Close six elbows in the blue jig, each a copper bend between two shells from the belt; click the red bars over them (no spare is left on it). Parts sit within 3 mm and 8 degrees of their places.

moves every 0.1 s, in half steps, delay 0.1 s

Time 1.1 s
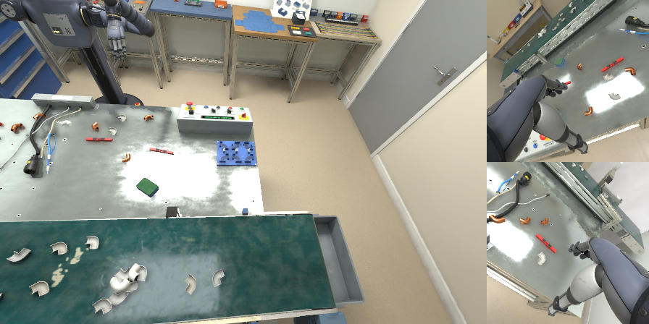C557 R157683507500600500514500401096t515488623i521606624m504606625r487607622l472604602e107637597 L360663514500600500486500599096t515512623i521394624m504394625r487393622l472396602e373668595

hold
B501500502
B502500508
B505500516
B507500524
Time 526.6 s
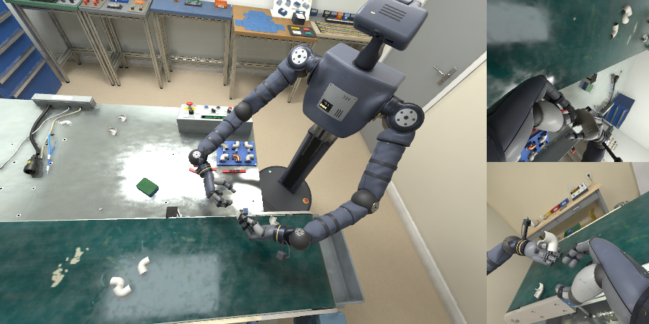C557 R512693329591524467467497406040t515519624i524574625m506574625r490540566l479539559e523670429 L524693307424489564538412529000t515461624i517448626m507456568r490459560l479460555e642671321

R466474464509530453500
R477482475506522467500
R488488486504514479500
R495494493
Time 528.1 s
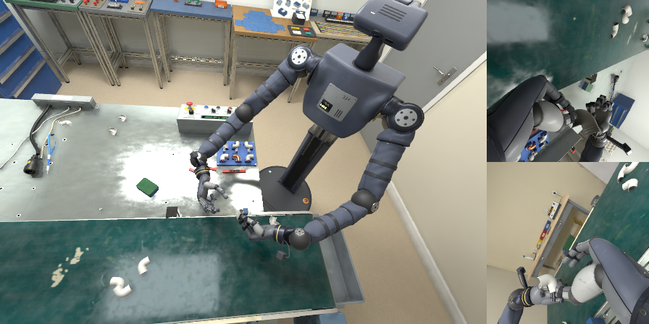C557 R503686320583492445448522418040t515519624i524574625m506574625r490540566l479539559e525671428 L524693307424489564538412529000t515462624i517449626m507456568r490459560l479460555e642672321

R507498497 L495500504502496499500
R517498495498498501500 L489500511504492500500
R529498486 L478498520t500497499r500500501l500500501
R535496479 L471496525i500503499m500500501
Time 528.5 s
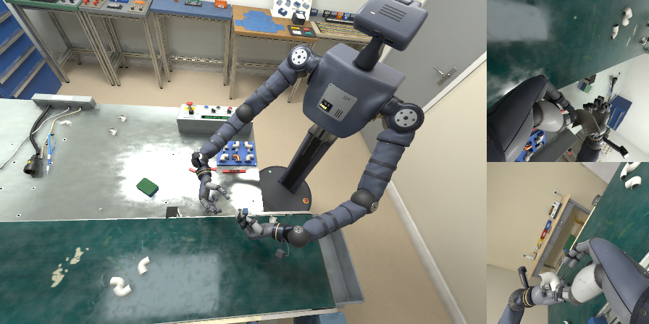C557 R506686319584492446448521417040t515519624i524574625m506574625r490540566l479539559e526671428 L522693309422487561537411528000t515462624i517449626m507456568r490459560l479460555e642672322

R529496482 L472494522
R521498487 L481498516499500498500
R513498490 L489498509
R509500494t500504500i500496500m500496500 L493498505
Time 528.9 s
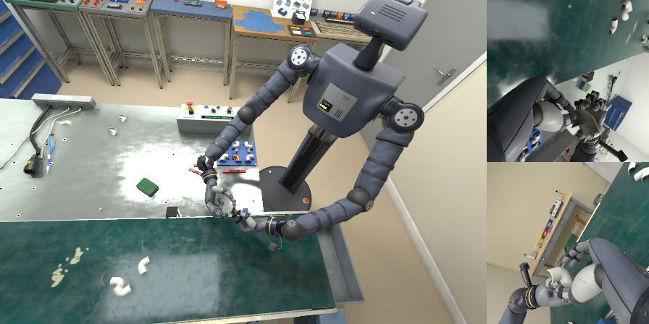C557 R512685315584492446448521417040t515519624i524574625m506574625r490540566l479539559e528673427 L517692313422488562536411529000t515462624i517449626m506456569r490459561l478460556e638672323

R506500498t500510500i500495500m500495500 L495498504
R504500499t500504500i500495500m500495500
Rt500503500i500495500m500495500
Rt500503500i500495500m500495500
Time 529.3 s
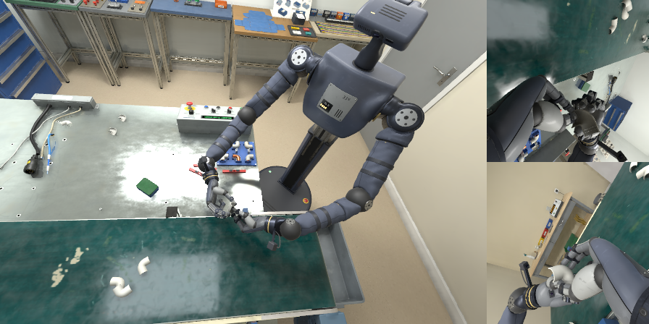C557 R513685315584492446448521417029t515525624i524569625m506569625r490540566l479539559e528674427 L516692314422488561536411529000t515462624i517449626m506456569r490459561l478460556e637672323

Rt500503500
Rt500499500i500499500m500499500
Rt500501500i500499500r500501499l500500499
Rr500501498l500500498
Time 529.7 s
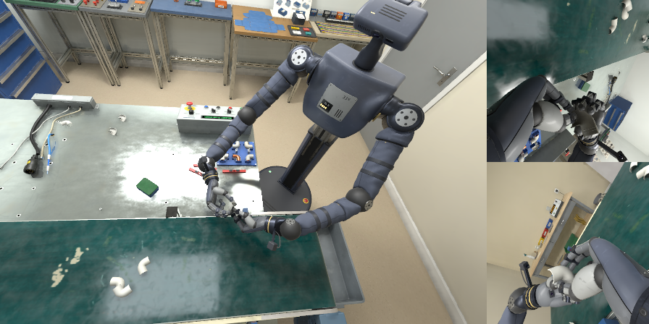C557 R513685315584492446448521417024t515526624i524565626m506565625r490540566l479539559e529674427 L516692314422488561536411529000t515462624i517448626m506456569r490459561l478460556e637672323

Rt500503500i500498500m500499500
Ri500497499m500498499r500500498
Rl501500499 Lt501498499i501502499r500500501
Rt500503499 Lt500499500i500501500r500500501
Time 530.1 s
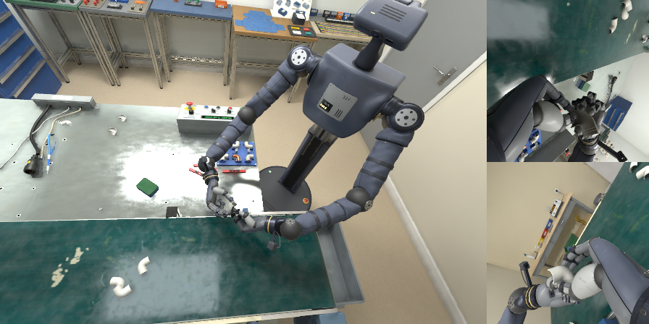C557 R513685315584492446448521417022t515527624i524564625m506564625r490541563l478539558e528674427 L516692314422488561536411529000t515462624i517449626m506456569r490459561l478460556e637672323

Rm500499500 Lt500501500i500499500r500500499
Lt500502500i499498500r500500499
Lt500503500i499497500
Lt500503500
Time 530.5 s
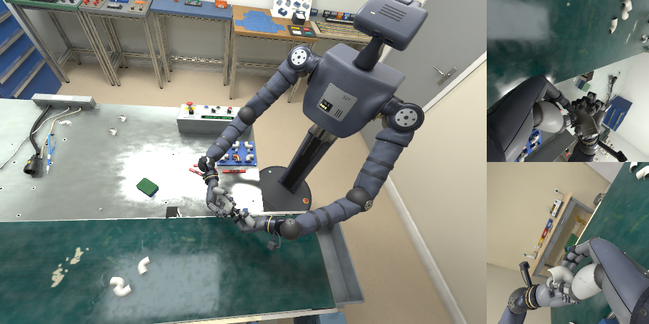C557 R513685315584492446448521417022t515527624i524564625m506564625r490540563l479539557e528674427 L516692314422488561536411529000t515464624i516447626m506456569r490459561l478460556e637672323

Lt500501500i499496500m500500502r500500502l500500501
Lt501499500i500497500m500500503l500501502
Lm500501503r500501503l501501503
R498500501 L502500499m500500502r500500502
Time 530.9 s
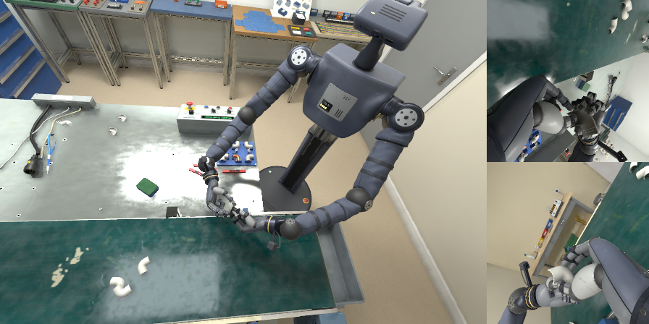C557 R513685315584492446448521417022t515527624i524564625m506564625r490540563l479539557e528674427 L516692314422488561536411529000t515465624i516443626m507456572r490459563l478460557e637672323

R493500505 L507502495t500499500m500500502r500500502
R485500510 L514502488l500500501
R474502517 L525502481r500500501
R466502522 L533504476
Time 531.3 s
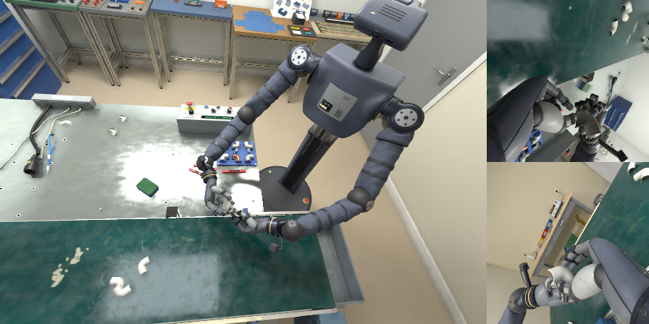C557 R510685316584492446448521417022t515527624i524564625m506564625r490540563l479539557e528673427 L518692312422488561536411529000t515464624i516442626m507456574r490460565l479461559e638672323

R464502528501500502500 L536506472t499503500i499497500
R478498526499498507500 L529502482495506498500
R496492523498492516500 L522494491487512494500t500503500
R506488536497484529500 L528486495473522492500
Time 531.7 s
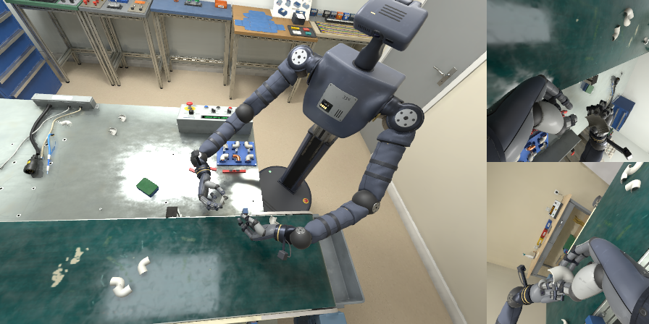C557 R504685322585495447449518416022t515527624i524564625m506564625r490540563l479539557e525672429 L525693307424491564536412530003t515466624i516440626m507456574r490460566l479461559e643672321

R511482554495478541500 L543484494461530488500
R515480569492472551500e469488556 L555478493450538483500
R520480581489466558500e468482560 L563478492444542479500
R521484584487462559500e473482556 L566480493441540476500
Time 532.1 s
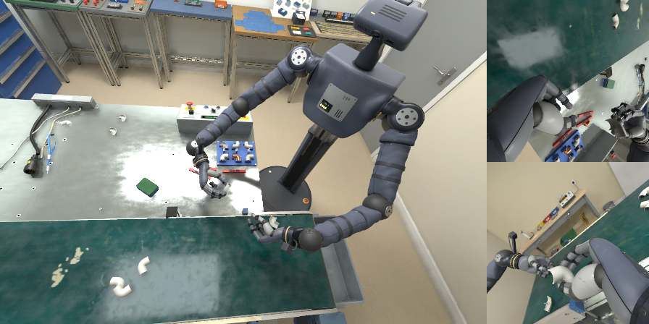C557 R507683335590523463462499408022t515527624i524564625m506564625r490540563l479539557e520670438 L536690306442522579537421549004t515467624i515440626m507456574r490460566l479461559e647665314

R521488584486460557500e476482553 L569488496439538473500
R521490584486458555500 L568504496439534471500
R524492585487454553500 L564518498438530469500
R524494587486452551500 L561536501436526465500
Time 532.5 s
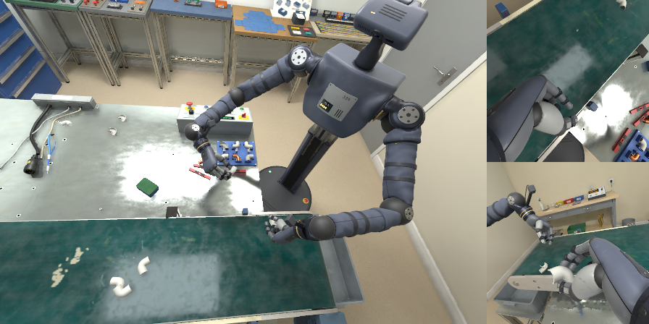C557 R511681355580558485496479402022t515527624i524564625m506564625r490540563l479539557e515666450 L552691305473566569538441571004t515467624i515440626m507456574r490460566l479461559e654654306

R524494587485450549500 L555550504438520465500
R525494589484448545500t501503500 L548556507443512467500e496490495
R526496591484444541500 L539550506451506470500
R526498591483442539500 L527538504465504477500
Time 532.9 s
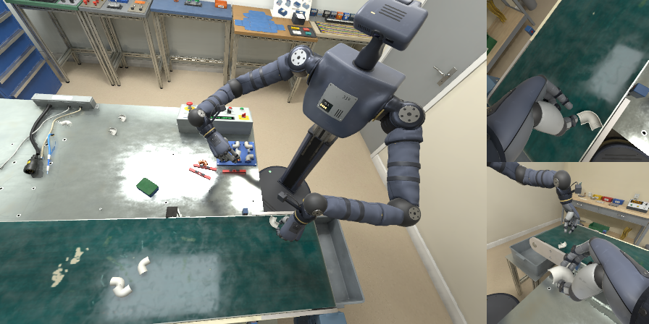C557 R516681375555583502541475413022t515528624i524564625m506564625r490540563l479539557e512662461 L565703304501594534536468587004t515467624i515440626m507456574r490460566l479461559e656650304

R526502591485442536500 L516524502478502487500
R526512591485440532500 L509512501
R524528587486436529500e502482547
R522548577486434525500 L500500500499500498500
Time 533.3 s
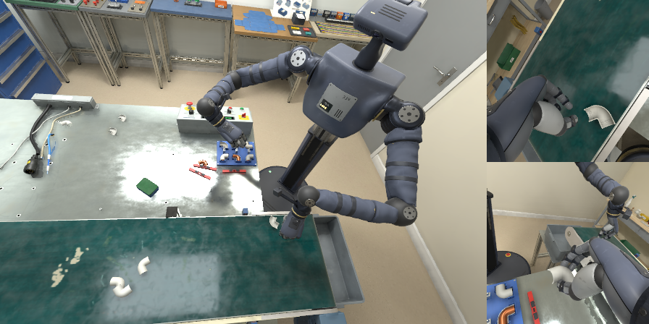C557 R520684395527596510581483443021t515528624i524564625m506564625r490540563l479539557e511658472 L569708304509597521535477591004t515467624i515440626m507456574r490460566l479461559e654651304

R520566565487434522500
R514582550489434520500
R511590537489432515500e504508500
R510594530489430511500e498504490
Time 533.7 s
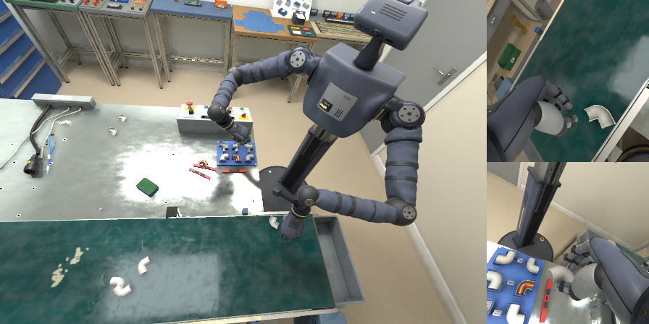C557 R523700409506600508600495492021t515528624i524564625m506564625r490540563l479539557e513658479 L569708304510597520535478591004t515467624i515440626m507456574r490460566l479461559e653651305

R507596527492430507500e502512484
R507596527493430503500e509522479
R506596526494432500500e502512478
R505588524497438499500e501510476
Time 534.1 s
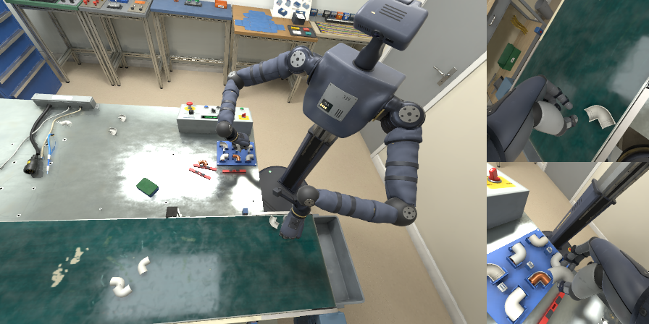C557 R525721415499600502590500544021t515528624i524564625m506564625r490540563l479539557e514661476 L569708304510597520535477591004t515467624i515440626m507456574r490460566l479461559e653651304

R504572520497446499500
R503552514499462498500
R501532508499478498500
R501512504499490498500
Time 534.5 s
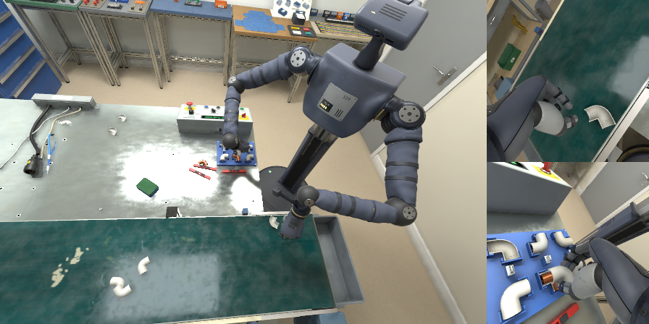C557 R525736418499600501569500573021t515528624i524564625m506564625r490540563l479539557e515664471 L569708304510597520535477591004t515467624i515440626m507456574r490460566l479461559e653651305

R501502502500496500500
hold
hold
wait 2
R502518499500504504500 L491502506501502502500
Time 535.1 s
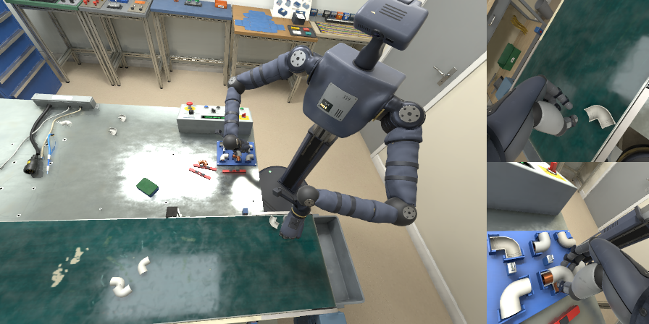C557 R525737419500600500566500575021t515528624i524564625m506564625r490540563l479539557e515664470 L569708304510597520535477591004t515467624i515440626m507456574r490460566l479461559e653651305

R504534499499508509500 L483504511501504502500
R504534499 L479506513500504500500
R500526500 L481508512500504500500
R500518500 L488522507500504500500
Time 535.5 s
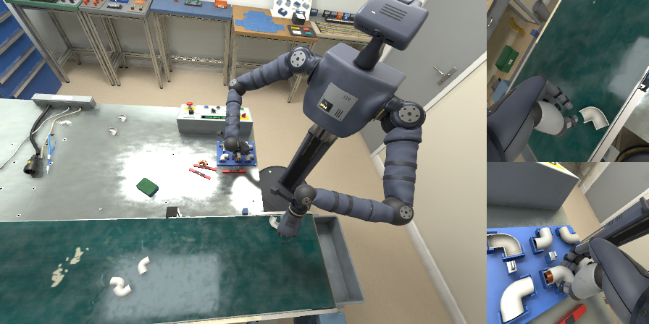C557 R526742418496600500569503572021t515528624i524564625m506564625r490540563l479539557e516666470 L566708306510597520537477590004t515467624i515440626m507456574r490460566l479461559e651652305

R500514500 L498538501
R502510499 L502536499
R502506499t500502499 L500524500
R500504500t500501500i500499500 L499516503
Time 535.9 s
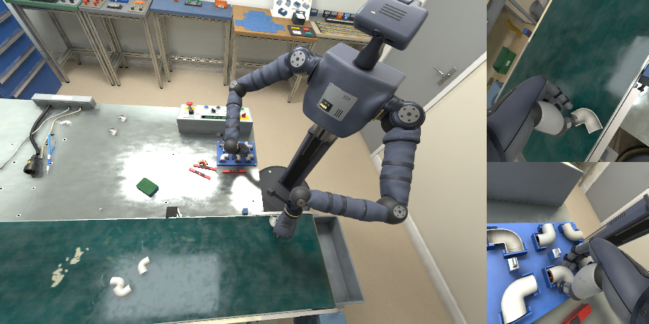C557 R526746418496600500569503572021t515528624i524564625m506564625r490540563l479539557e517667469 L564715306511597520539477589004t515467624i515440626m507456574r490460566l479461559e649654307

R498498501t500499500i500501500m500501500 L501510502t500495500i501505500
R498478501501504502500t500498500i500502500m500503500 L502504499t500494500i501506500
R497460497502512506500t500499500i500501500m500501500 L501502497i501506500
R494462491510534515500t500495500i500506500m500506500r500500501l500500501 Lt500495500i501506500
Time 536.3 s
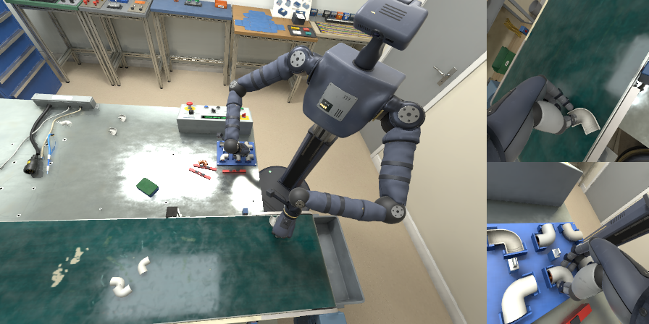C557 R525744418495600500570503572023t515527624i524565625m506565625r490540563l479539557e517667469 L564717307510597520539477589000t515464625i516443626m507456574r490460566l479461559e649656308

R490472487517556526500r500500502l500500502 Lt500495500
R488478486520564529500 Lt500498500i500503499
R485482484522566528500t500499500r500500502 Lt500498499i500504499m500500499r500500499l500500499
R482484481524568527500l500500501 L501490502i500503499m500500497r500500498l500500498
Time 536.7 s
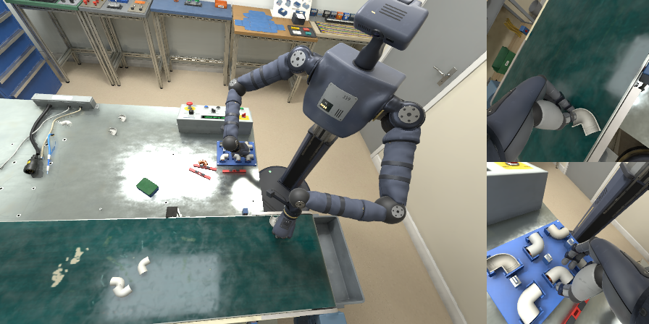C557 R523737417482597516590510543034t515522624i524570625m506571625r490540565l479539559e516666469 L564717307510597520539477589000t515461625i517448626m507456574r490460566l479461559e649656308

R480484482523568525500 L501478502
R478486483523566525500 L499464498m500500498r500500498
R478488483523566525500 L500458500
R476490484523566525500 L501462502
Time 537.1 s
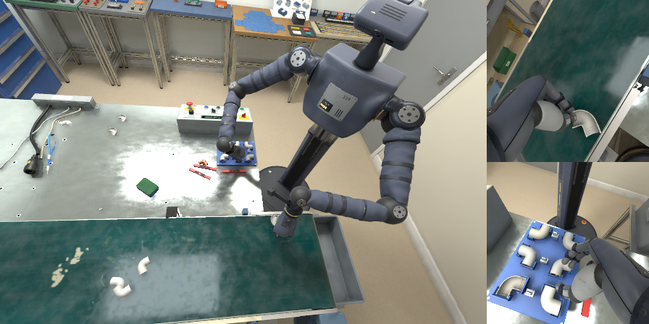C557 R518734414479588543597525496034t515522624i524571625m506571625r490540566l479539559e516667465 L564713306510597520538478590000t515463625i517449625m507456571r490460564l478461558e649654307

R474490483525566524500 L500470500e498482490
R474490483524566523500 L500482500
R472492485524568523500
R473494487526568522500
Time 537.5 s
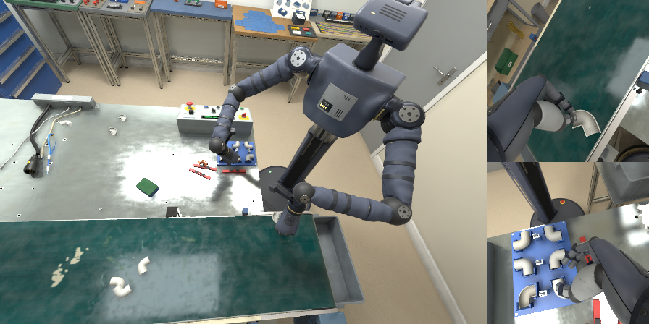C557 R513731411493574567578546457034t515522624i524571625m506571625r490540566l479539560e516668460 L564706307510597520539478589000t515463625i517450625m507456571r490460563l478461557e649651305

R471492488527566519500
R471492488527566519500
R471494488525566520500
R470496490527566519500
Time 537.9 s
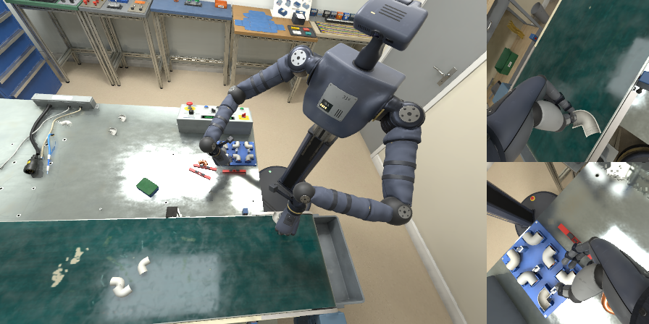C557 R508729408521560577540567437034t515522624i524571625m506571625r490540566l479539560e516668456 L564706307510597520539477589000t515463625i517450625m507456571r490460563l478461557e649651305

R471496492527566519500
R471496492529566518500e492488490
R472494494529566518500
R471496497529566518500
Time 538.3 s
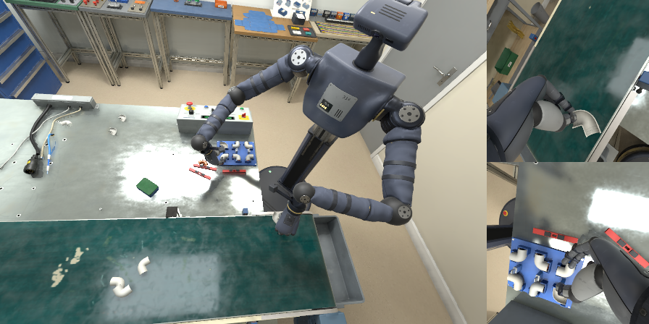C557 R503727406552549570498583444034t515522624i524571625m506571625r490540566l479539560e514666453 L564706307510597520539477589000t515463625i517450625m507456571r490460563l478461557e649651305

R473496496531566518500
R473496496531566518500
R473498498531564518500
R474500500533564519500
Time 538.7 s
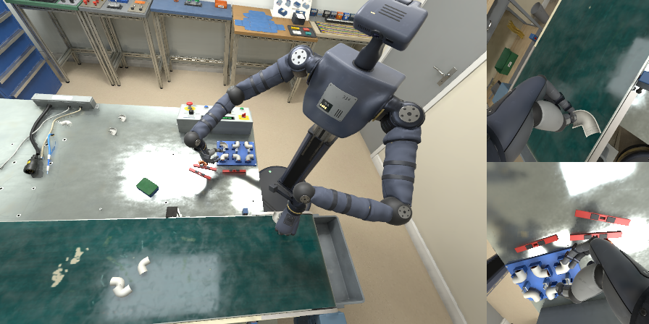C557 R497726404577544547464590474034t515522624i524571625m506571625r490540566l479539560e513665451 L564706307510597520539477589000t515463625i517450625m507456571r490460563l478461557e649651305

R476500499533564519500
R477500501534564521500
R477500501536562520500
R478502500537562522500
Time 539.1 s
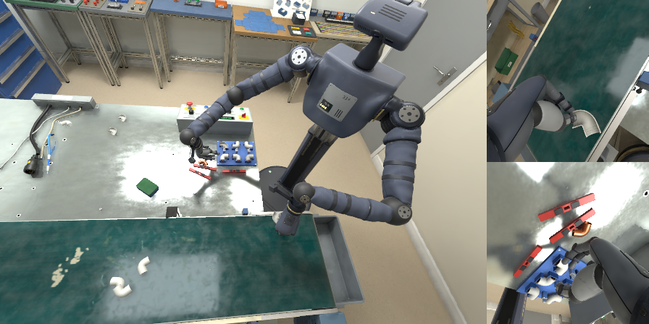C557 R492726403586548517449584520034t515522624i524571625m506571625r490540566l479539560e513664450 L564706307510597520539477589000t515463625i517450625m507456571r490460563l478461557e649651305

R479504502538560524500
R482508503538558526500
R482510503537558528500
R484512502537556533500
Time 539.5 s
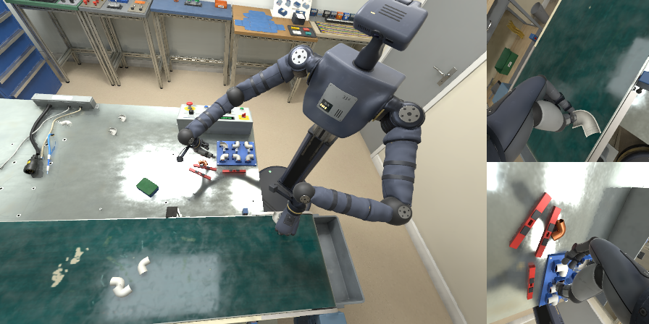C557 R487728402579561494456563564034t515522624i524571625m506571625r490540566l479539560e513664448 L564706307510597520539477589000t515463625i517450625m507456571r490460563l478461557e649651305

R484514502539554534500
R486518503539552538500e504500479
R486522503536550541500
R486524503534548547500
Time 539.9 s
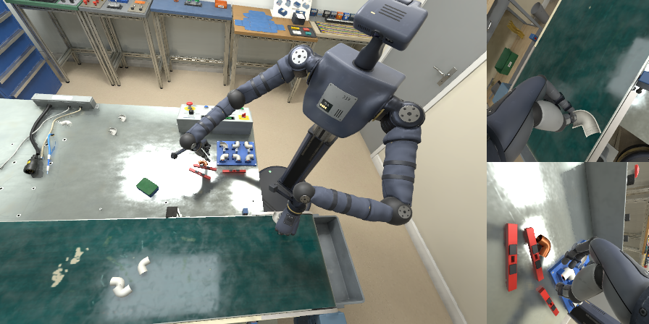C557 R482732403555583486477531592034t515522624i524571625m506571625r490540566l479539560e514665444 L564706307510597520539477589000t515463625i517450625m507456571r490460563l478461557e649651305

R491526504531546550500
R491526506526540548500
R493524505520532544500
R497518503513522532500
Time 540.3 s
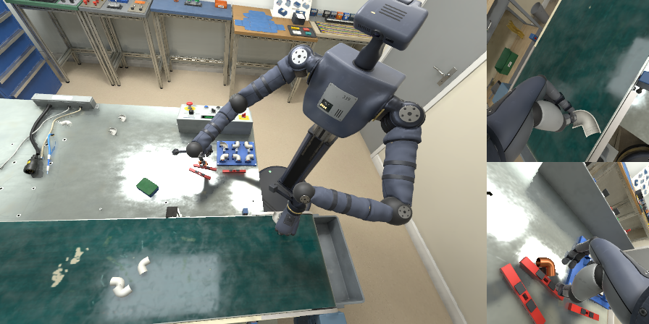C557 R478738404517598494505505600034t515522624i524571625m506571625r490540566l479539560e518668440 L564706307510597520539477589000t515463625i517450625m507456571r490460563l478461557e649651305

R498512501507514519500
R498506501504506509500
hold
hold
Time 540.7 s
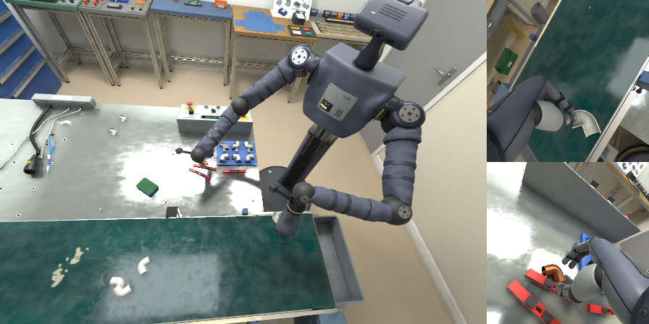C557 R477741405500600500516500599034t515522624i524571625m506571625r490540566l479539560e520669438 L564706307510597520539477589000t515463625i517450625m507456571r490460563l478461557e649651305

hold
R499502507500502500500
R495504515500504500500
R495504519498506501500
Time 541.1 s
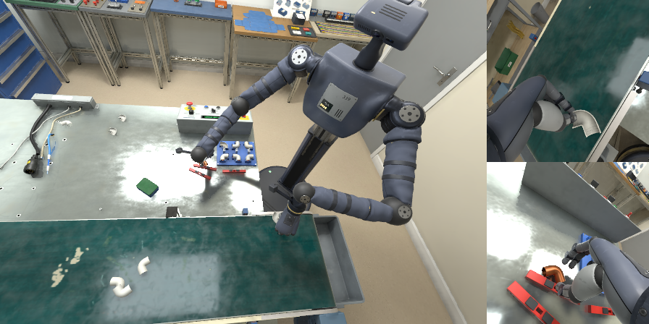C557 R476742406500600500517500599034t515522624i524571625m506571625r490540566l479539560e520670439 L564706307510597520539477589000t515463625i517450625m507456571r490460563l478461557e649651305

R496506517
R497522510500502500500
R499538503
R502534499
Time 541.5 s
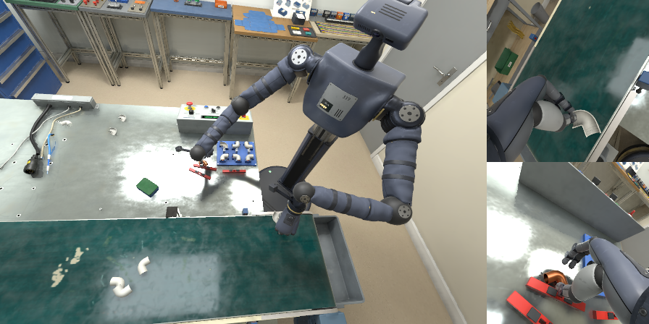C557 R476745409500600500520500598034t515522624i524571625m506571625r490540566l479539560e520670440 L564706307510597520539477589000t515463625i517450625m507456571r490460563l478461557e649651305

R502524499
R501518502
R501520504t500502500i500496500m500496500
R501522504t500510500i499490500m500489500
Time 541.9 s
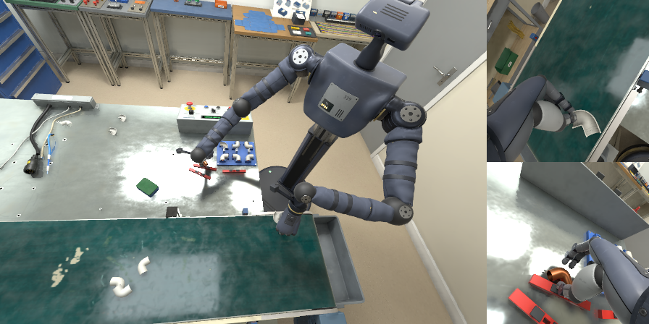C557 R476748408499600499520501598032t515524624i524571625m506571625r490540566l479539560e521670437 L565706307510597520539478589000t515463625i517450625m507456571r490460563l478461557e649651305

R501524504t500502500i499499500m500499500l500500499
Rt501505499i499499499m500499499r500500497l500500497
Rt501505499i500499499m500499499
R504522509t501505500r500500497l501500497
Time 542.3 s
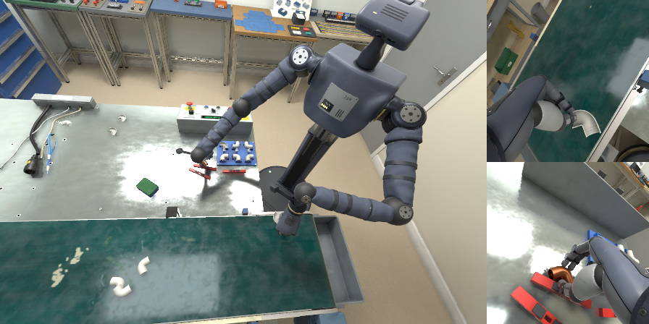C557 R475748407498600498519503598024t514528623i523566625m506566625r490540564l479539558e521670436 L565706307510597520539477589000t515463625i517450625m507456571r490460563l478461557e649651305

Ri500498500r500500497l501501498
Rl500501498
R502518510505500496500r499501498
R498500512501498493500l500501499
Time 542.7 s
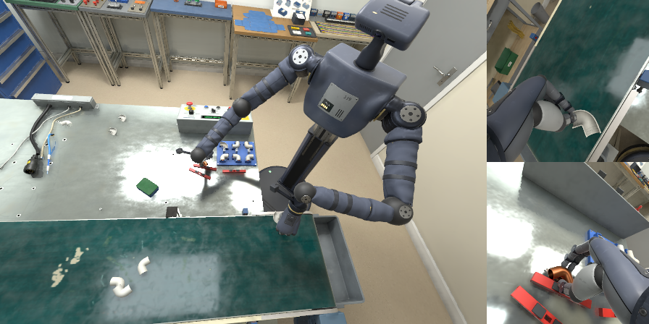C557 R475748407499600498519503598022t514528623i523564625m506565625r490540561l479540555e521670436 L565706307510597520539477589000t515463625i517450625m507456571r490460563l478461557e649651305

R490478513496490489500r500501498
R471458514477476481500
R454448514461462473500t500502500i500499500
R444450516454452471500t500499501i500499501m500499501r500499507l500498506
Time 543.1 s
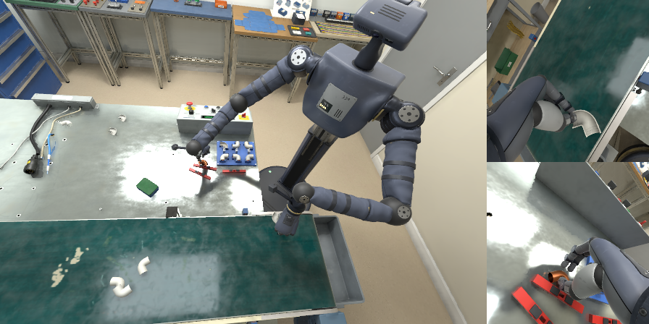C557 R471742409511598486507513599017t515532623i523563625m506564624r490542559l479541554e518669444 L564706307510597520539477589000t515463625i517450625m507456571r490460563l478461557e649651305

R439454514452450476500t500501501i500498501m500497501e466462550
R435462511451448485500t500499501i500499501m500499501e472464542
R437468510453444491500t500504499i500498499m500498499r500500501l501500500
R447472506455442501500t500501500i500498500m500498500l501500500
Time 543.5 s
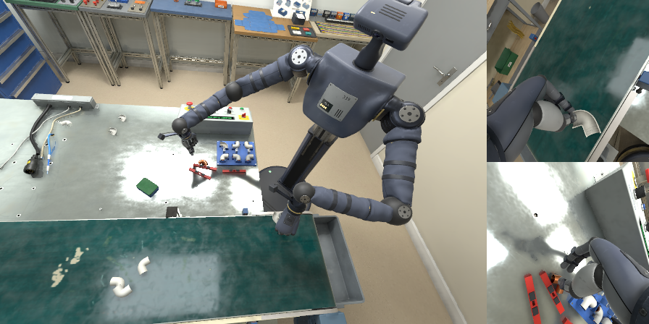C557 R459733411536585462475548584015t515532624i523562626m506562625r490540566l478539560e511662455 L564706307510597520539477589000t515463625i517450625m507456571r490460563l478461557e649651305

R454476503458440508500t500503499i500497499m500498499l500500499
R462484502466438518500t500503499m500498499r500500497l500500498
R471490499473438528500t500499500i501500500m500500501r500500501l500500501
R483498496480440536500t500501500i500499500m500499500r500500501l500500501
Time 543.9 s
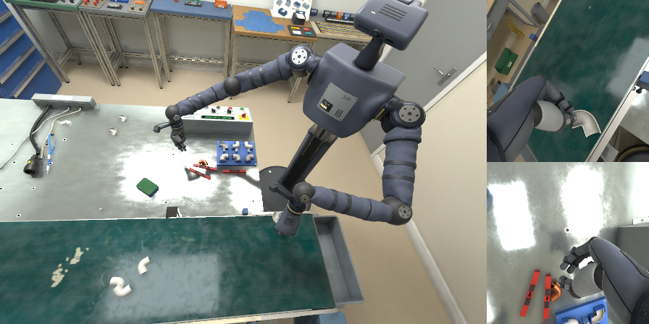C557 R449728411549577459439564547009t515536623i523559625m506560624r490540564l479539558e509658460 L564706307510597520539477589000t515463625i517450625m507456571r490460563l478461557e649651305

R493502492488440539500t500502500r500500498l500501498
R503506490496442545500m500498499l501500497
R510510487504444548500t500498501i500502501m500501501r500500501l500500501
R516516487511446548500r500500502l500500502
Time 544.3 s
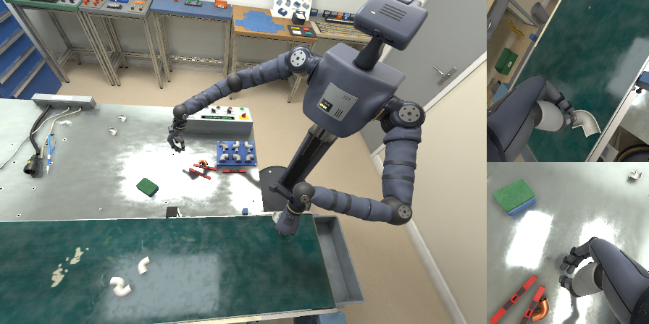C557 R447729410538589474409541507007t515537623i523558625m506559624r490540563l479539557e512660471 L564706307510597520539477589000t515463625i517450625m507456571r490460563l478461557e649651305

R518518486512450547500t500497501l500500502e512500540
R518518486515456543500r500500501
R517516489516464539500
R514512492511474528500
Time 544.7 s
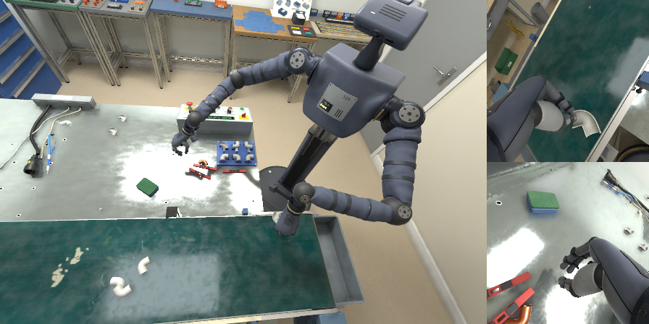C557 R450733408511599494404509474012t515534624i523560626m506560625r490540566l479539559e515661479 L564706307510597520539477589000t515463625i517450625m507456571r490460563l478461557e649651305

R507506497507484517500
R502502499503494507500
hold
hold
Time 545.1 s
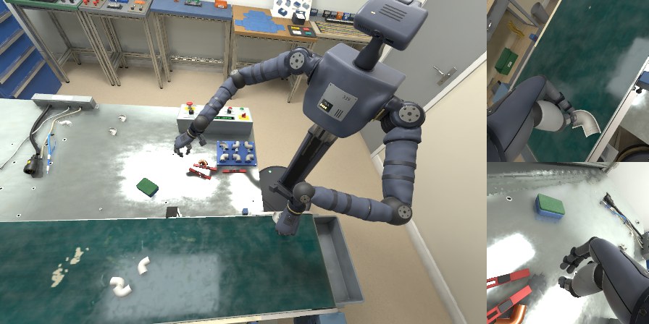C557 R451734408500600500406500465012t515534624i523560626m506560625r490540566l479539559e517662481 L564706307510597520539477589000t515463625i517450625m507456571r490460563l478461557e649651305

hold
R502500499
Re507512497
R500500500
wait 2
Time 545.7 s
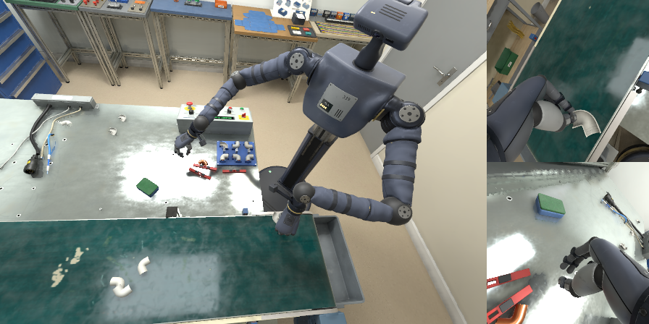C557 R451734407500600499406500465012t515534624i523560626m506560625r490540566l479539559e518664481 L564706307510597520539477589000t515463625i517450625m507456571r490460563l478461557e649651305

hold
R500494494499498492500
R501488487495494483500
R502478478488486470500
